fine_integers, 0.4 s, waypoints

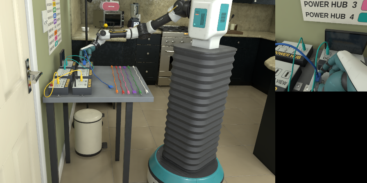R 496 -604 924, 38 48 -79, 81 -58 3, 6, tips 15 34 124, 16 63 125, 7 46 63, -11 43 55, -22 42 50. Base. Camera 1391 872 1338, -65 -68 -34, -73 68 6
49558,-60378,92354,-24316,-12738,-8526,572,1528,3354,12384,1613,6300,12524,660,4552,6254,-1053,4303,5535,-2211,4186,5043,0,0,0

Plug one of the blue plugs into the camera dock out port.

49144,-60221,91159,-24237,-12625,-8593,0,1922,6332,10991,2115,3211,11114,657,4556,6273,-982,4256,5572,-2188,4184,5054,-23,-24,2
